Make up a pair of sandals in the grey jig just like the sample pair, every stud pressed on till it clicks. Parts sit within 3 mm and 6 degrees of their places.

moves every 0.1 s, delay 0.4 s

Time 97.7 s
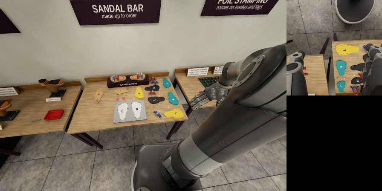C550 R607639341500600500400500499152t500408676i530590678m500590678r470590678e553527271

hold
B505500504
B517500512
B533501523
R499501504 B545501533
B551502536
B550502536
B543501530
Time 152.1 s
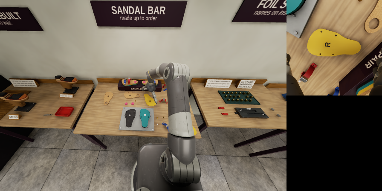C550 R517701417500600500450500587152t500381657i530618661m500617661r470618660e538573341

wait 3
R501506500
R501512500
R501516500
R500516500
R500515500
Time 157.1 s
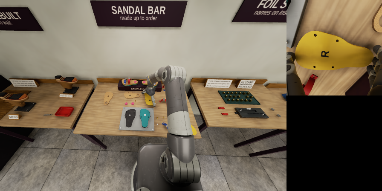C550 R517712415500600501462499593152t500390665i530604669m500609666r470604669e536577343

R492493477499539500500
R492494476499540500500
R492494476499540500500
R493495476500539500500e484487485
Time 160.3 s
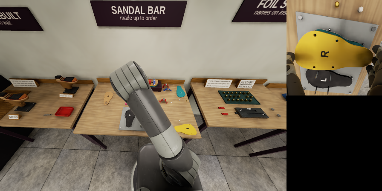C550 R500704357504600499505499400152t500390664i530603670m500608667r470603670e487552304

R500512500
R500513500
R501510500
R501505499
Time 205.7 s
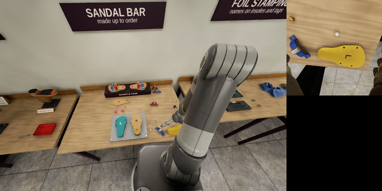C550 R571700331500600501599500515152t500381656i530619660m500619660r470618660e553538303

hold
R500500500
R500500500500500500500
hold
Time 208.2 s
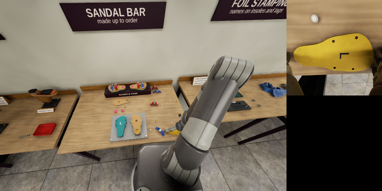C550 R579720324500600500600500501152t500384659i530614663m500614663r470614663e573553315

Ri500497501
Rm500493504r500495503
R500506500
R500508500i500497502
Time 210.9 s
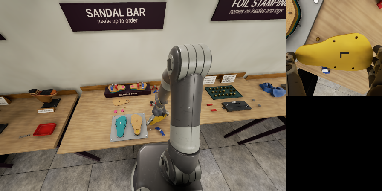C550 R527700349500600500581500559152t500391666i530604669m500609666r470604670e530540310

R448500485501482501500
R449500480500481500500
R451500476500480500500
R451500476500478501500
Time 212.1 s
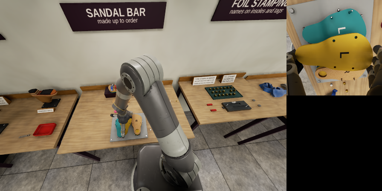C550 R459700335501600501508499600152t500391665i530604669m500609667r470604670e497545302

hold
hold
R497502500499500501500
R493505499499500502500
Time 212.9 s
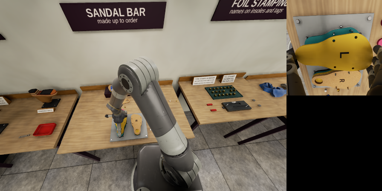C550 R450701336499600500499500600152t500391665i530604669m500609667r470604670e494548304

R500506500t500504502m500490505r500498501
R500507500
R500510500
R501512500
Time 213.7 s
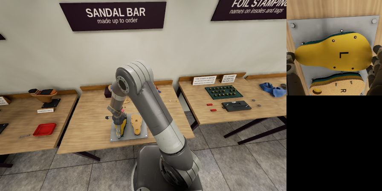C550 R448709336497600500499500600152t500390664i530604669m500608667r470603670e491553308

hold
hold
R500500500t500505503m500494504r500500501
Rt500501501m500498501
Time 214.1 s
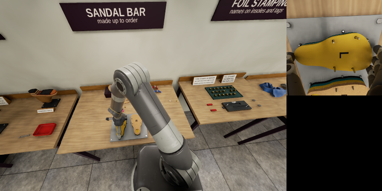C550 R448712336497600500499500600152t500390664i530604669m500608667r470603670e489556309

Rt500499499i500501499m500500499r500500499
Rt500497498i500503498m500502498r500502498
Rt500496497i500504497m500503498r500504497
Rt500495496i500505496m500504496r500506496
Rt500495495i500507495m500505496r500507495
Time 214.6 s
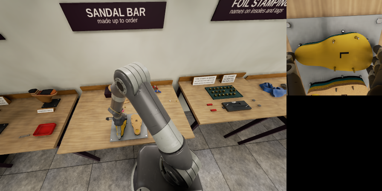C550 R448712336497600500499500600152t500390665i530604669m500609667r470604670e489556309

Rt500497497r500507496
Ri500504498m500502499r500505497
Ri500502499
R500499500t500498497i500505497m500504498r500505497
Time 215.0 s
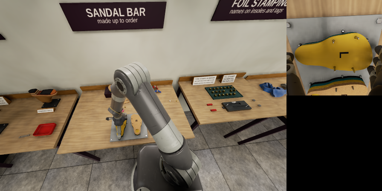C550 R448712336497600500499500600152t500386662i530608666m500612664r470606667e489556309

R500494500t500497496i500505497r500505497
R500488501500499500500t500497497m500503498
R499482509500494500500
R497479520500488500500r500502499
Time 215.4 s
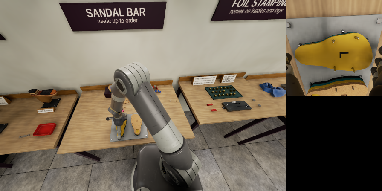C550 R448712336497600500499500600152t500383659i530614662m500615662r470613663e489556309

R494482536500480500500
R493488547500473499500
R492495553500469499500
R491499555500468499500
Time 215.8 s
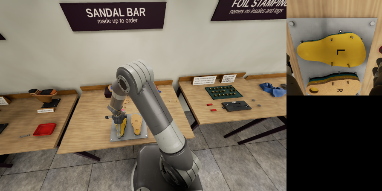C549 R448706339497600500492500600152t500380656i530617661m500617661r470617661e491553309

R491500555500468499500
R491500555501468500500
R490500554501468500500
R490500554501468500500
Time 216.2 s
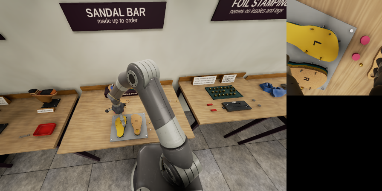C550 R445702359498600499452500588152t500380656i530617661m500617661r470619660e498557318

R490501554501468500500
R491500554501469501500
R492500549502472501500
R493500542502476501500
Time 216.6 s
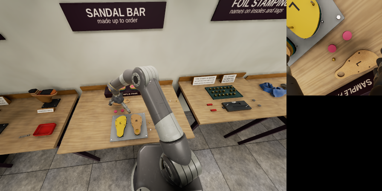C550 R440701383500600498416501554152t500380656i530617661m500617661r470619660e500571331

R494499528502483500500
R496499517501490500500
R498499508
hold
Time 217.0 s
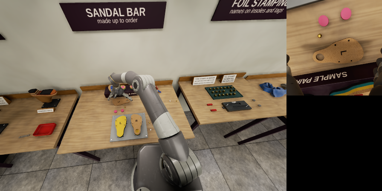C550 R437702405500600499401500512152t500380656i530617661m500617661r470619660e498590340

R500500500501500500500
R500499500
hold
hold
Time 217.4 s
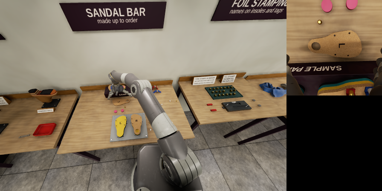C550 R436702412500600499400500498152t500380656i530617661m500617661r470619660e495600341

R499507500
R498514500
R498522499
R499527500501500501500
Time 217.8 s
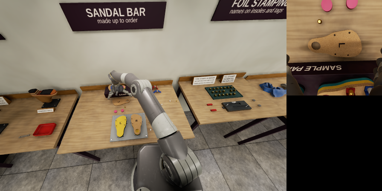C550 R436702412500600500400500498152t500380656i530617661m500617661r470619660e495599341

R500528500
R501525500
R500520500
R500515500
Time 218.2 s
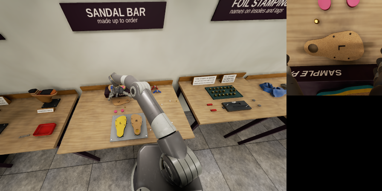C550 R435709412500600500400500498152t500380656i530617661m500617661r470619660e494603342

R500507501
hold
hold
Rt500505505i500495503m500495503r500495503
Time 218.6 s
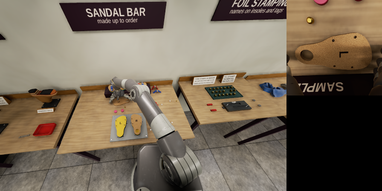C550 R435719412500600500400500498152t500380656i530617661m500617661r470619660e493610342

Rt500512511i500487509m500487509r500487509
Rt500513511m500487509r500487508
Rt500508506i500490507r500490507
Rt500505503i500496502m500496502r500495502
Rt500506503i500497501m500495502r500497501
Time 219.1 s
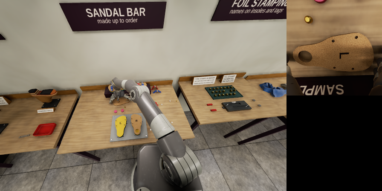C550 R435720412500600500400500498152t500381656i530617661m500617661r470618661e493612342

Rt500508505i500496502m500494503r500497502
R501506499
R501508499
R501509499r500497501
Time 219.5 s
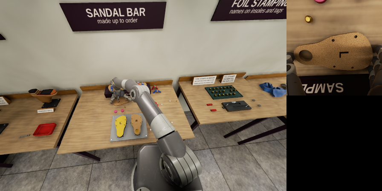C549 R435720413499600501400499498152t500389663i530608667m500608667r470607668e493611343

hold
hold
R501505499t500509506i500495503m500493504r500497502
R501501499m500492504
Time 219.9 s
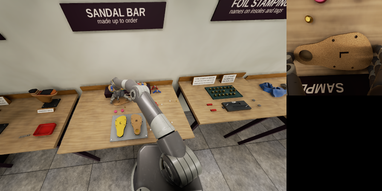C549 R434720413499600501400499498152t500389664i530607667m500608667r470606668e493611343

R501497499
R501491498i500496502m500491505
R501481495500503500500i500498501m500489506r500496502
R502473489500507500500i500498501
R505472477500513500500e513456496
R508474465499520500500
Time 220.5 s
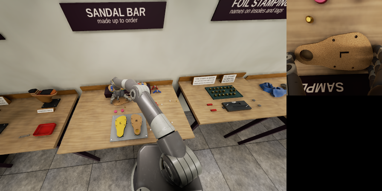C550 R435718412499600500400499498152t500391666i530604669m500609666r470604669e494609342

R510478458499525500500
R511483453500527500500
R511489451500528500500t500506503m500488507r500498501
R511493450499529500500
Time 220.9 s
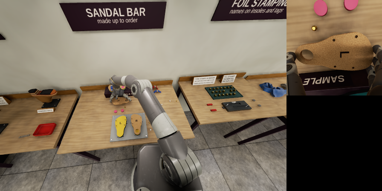C550 R436709407499600501400499510152t500391666i530603670m500609666r470602670e497596341

R511496450498530500500
R511498450499530499500
R511499450499529499500
R511500450499529500500
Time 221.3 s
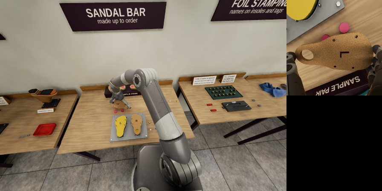C550 R441702387499600502412498548152t500391666i530603670m500609666r470602670e501574333

R512500450499529500500
R511500451499529499500
R509500457500526499500
R508500464500521499500
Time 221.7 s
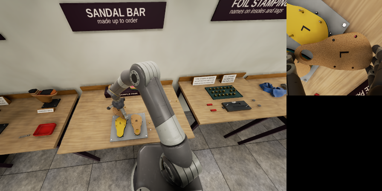C550 R445701365500600502443498582152t500390665i530602670m500608667r470601671e499560322

R506500475499515500500
R504500485499509500500
R502500493
Rt500506504
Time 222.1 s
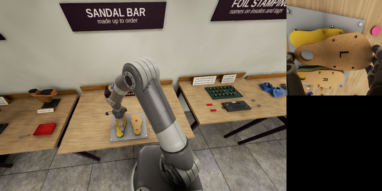C549 R450701344500600502483498599152t500390665i530602670m500608667r470601671e496551309

hold
hold
R496503500500500502500
R492506499500500503500
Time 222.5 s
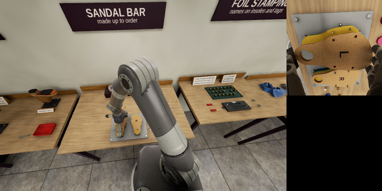C550 R452701336501600501499499600152t500390665i530602670m500608667r470601671e494548304

R493508499500500503500
R496509500
R499508500500500501500
R500507500
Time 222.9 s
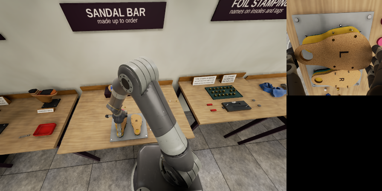C550 R451701336500600501498499600152t500390665i530602671m500608668r470601671e494549305

R500507500
R500509500
R500510500
R500510500
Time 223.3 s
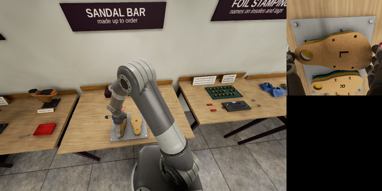C550 R449705336497600501498499600152t500390665i530602671m500608668r470601671e493551307

R501506500
R501502500
hold
hold
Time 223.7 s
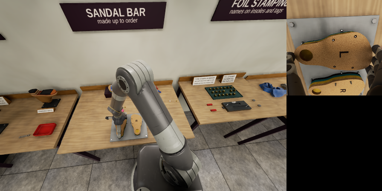C550 R449709336497600501499499600152t500390665i530602671m500608668r470601671e491553308

Rt500503502m500495503
Rt500501500m500500501
Rt500498499i500502499m500501499r500502499
Rt500497497i500503497m500502497r500503497
Rt500496496i500505496m500503496r500505496
Rt500494494i500510494m500508494r500509494
Rt500496496i500509494m500506496r500510494
Rt500498498i500507496m500503498
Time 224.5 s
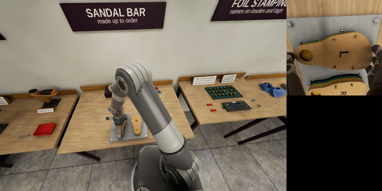C550 R449711336497600501499499600152t500389664i530602670m500609667r470601671e490554309

Rr500505498
R500500500i500502499m500499500r500502499
R500496500r500501499
R500490500
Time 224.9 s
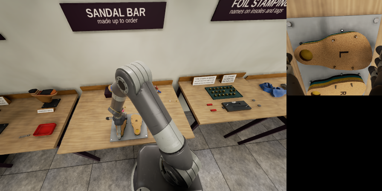C550 R449711336497600501499499600152t500384659i530611665m500615662r470609665e490554309

R500485500
R500483500
R500487500
R500494500
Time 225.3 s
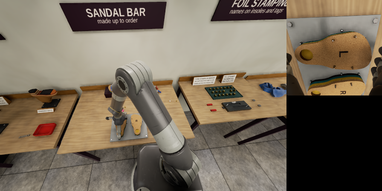C550 R449709336497600501498499600152t500384659i530614663m500613663r470614663e490554309

hold
hold
Rt500501501i500501499m500501500r500502499
Rt500507506i500504498m500495505r500504499
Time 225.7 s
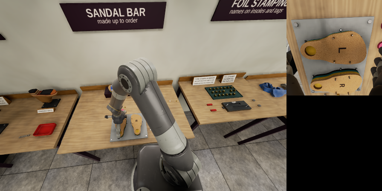C550 R449703336497600501499499600152t500384659i530614663m500613663r470613663e493550306

Rt500515512i500507497m500486510r500507497
Rt500521515i500508496m500479514r500508496
Rt500519512i500503499m500482511r500503499
Ri500502498r500502499
Rt500506504i500502499r500503498
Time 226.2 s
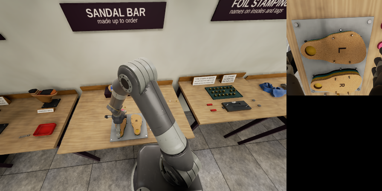C550 R449703336497600501499499600152t500387661i530617661m500612665r470616662e494550306

Rr500503498
hold
R500497502500499500500t500510500m500491500
R500493506500497500500t500513500m500487500
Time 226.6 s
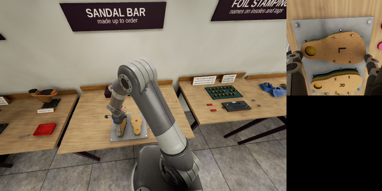C550 R449703336497600501499499600152t500406675i530622658m500592677r470622659e494550306

R499491515500491500500m500488500
R497492528499482499500t500509499m500489499
R495494541499475499500t500508500m500488500
R493498550500470499500t500508500m500488500
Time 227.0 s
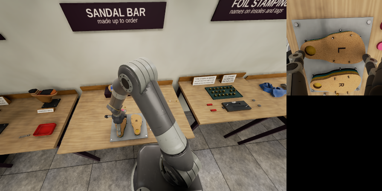C550 R449702337497600501497499600150t500412677i530625657m500585678r470625657e494550306

R493500554500467499500t500507500m500488500e511525534
R493502554500466499500t500507500m500488500e510529534
R494506551501469500500t500507500m500488500e506530529
R494511543501474500500t500508500m500488500e502530524
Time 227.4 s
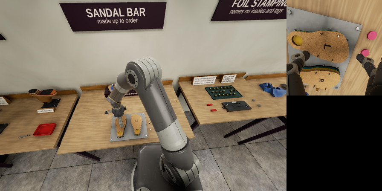C550 R447699351498600499467500594123t500423676i530624657m500570678r470625657e498552313

R495513530501481500500t500509500m500488498
R498514517501489500500t500510500m500488493
R499510507502495500500t500510500m500488488
R499504502t500510500m500487485
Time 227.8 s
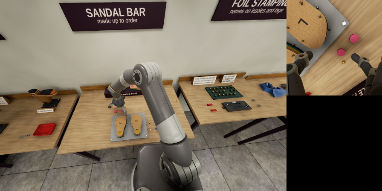C550 R444701373500600499427501568101t500431676i530624657m500556678r470625657e502564327

Rt500510500m500490489
Rt500509499m500497494
Rt500511492m500498498
Rt500512487
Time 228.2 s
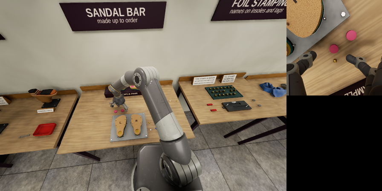C550 R443706380500600500417500556074t500441676i530624657m500539669r470625657e501573333

Rt500512484
Rt500510490
Rt500508499i500498501m500489496r500498502
Rt500496504i500500499m500500499r500500499
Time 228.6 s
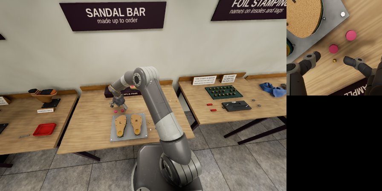C550 R443706380500600500417500556055t500454673i530624657m500532660r470625657e501573333

Rt500498498m500502500
Rt500500496r500501499
Rt500502497i500505496m500498499
Rt500509498i500502498m500484494r500501499
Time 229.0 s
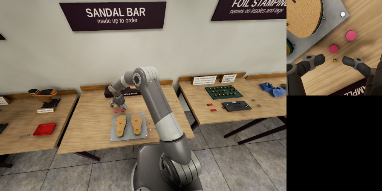C550 R443706380500600500417500556037t500466661i530622659m500527659r470624658e501573333

Rt500500499i500505496m500498500r500503497
Rt500500499i500505496m500505502r500504496
Ri500505496m500510504r500505496
Ri500503497
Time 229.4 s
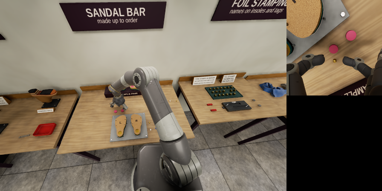C550 R443706380500600500417500556041t500465659i530620661m500529659r470622660e501573333

Rr500504496
Ri500501498r500501499
Ri500504497
Ri500503497
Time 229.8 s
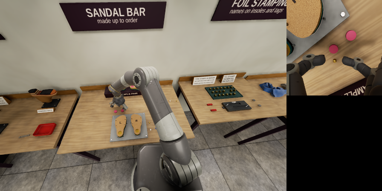C550 R443706380500600500417500556040t500467658i530624657m500530660r470623659e501573333

Ri500504496
R501505499i500501499
R501511499
R500516499
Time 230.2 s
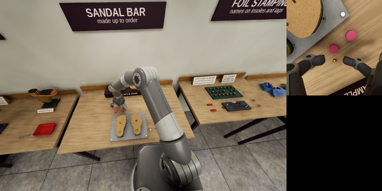C550 R443706380500600500417500556042t500466658i530623659m500531660r470625657e501573333

R500519500
R500519500
R500517500
R500514500
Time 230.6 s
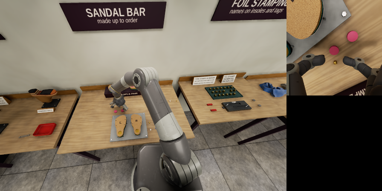C550 R443709380500600500417500556042t500466658i530625657m500531660r470624657e501574333

R500511499
R500505500
hold
hold
